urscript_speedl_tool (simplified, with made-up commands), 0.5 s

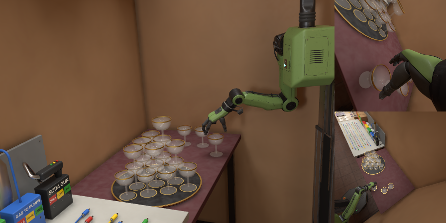R 207 636 1782, -4 94 34, -99 0 -11, 94, tips 15 -8 124, 24 101 126, 6 101 125, -10 40 66. Base. Camera 774, -2 28 96, 100 8 0

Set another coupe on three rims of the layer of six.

speedl(in_tool([0.020, -0.001, 0.053, -0.02, 0.00, -0.05]), a=5)
rq_move(61)
set_thumb([0.000, 0.023, 0.000])
set_index([0.000, -0.021, 0.000])
set_middle([0.000, -0.024, 0.000])
set_ring([0.000, 0.000, 0.000])
set_base([0.000, 0.000, 0.000])
